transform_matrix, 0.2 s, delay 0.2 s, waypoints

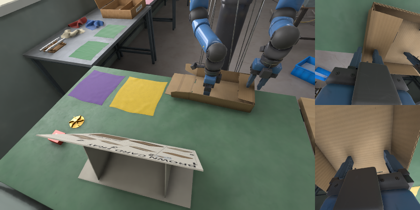R 446 -67 15, 0 0 -100, 100 -5 0, 94. L 423 129 80, 0 -5 -100, -5 -100 5, 35. Base. Camera 1029 -94 578, -59 -27 -76, -32 94 -9
right matrix: 0.050 0.999 0.001 0.446 0.999 -0.050 -0.001 -0.067 -0.001 0.001 -1.000 0.015; gripper: 0.094
left matrix: 0.999 -0.050 -0.001 0.423 -0.050 -0.997 -0.054 0.129 0.002 0.054 -0.999 0.080; gripper: 0.035
base: 0.000 0.000 0.000

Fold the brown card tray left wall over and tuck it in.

right matrix: 0.050 0.999 -0.001 0.447 0.999 -0.050 -0.002 -0.067 -0.002 0.000 -1.000 0.003
left matrix: 0.999 -0.051 -0.001 0.425 -0.051 -0.999 -0.010 0.128 0.000 0.010 -1.000 0.063; gripper: 0.031
